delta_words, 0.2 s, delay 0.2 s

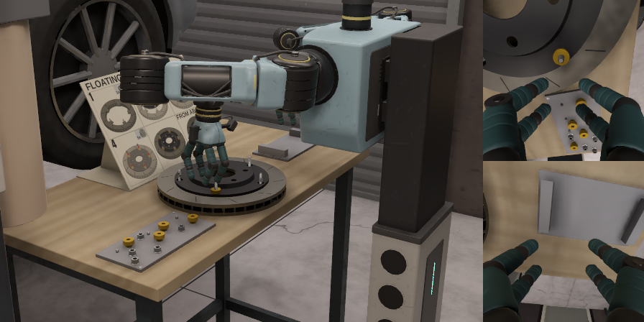R 144 578 1941, 9 99 -4, 40 0 92, 59, tips 19 -37 131, 19 38 131, -19 37 131, -19 -37 131. L -87 602 1541, -7 99 -7, 70 0 -72, 35, tips 19 26 131, 19 -26 131, -19 -24 131, -19 24 131. Base. Camera 1546, 0 35 94, 100 0 0

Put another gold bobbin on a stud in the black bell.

R near 1 tipaway 0 close 1t500500500i500500500m500500500r500500500 L left 70 up 3 near 73 cw 52 open 1t500500500i500499500m500499500r500501500 B500500500
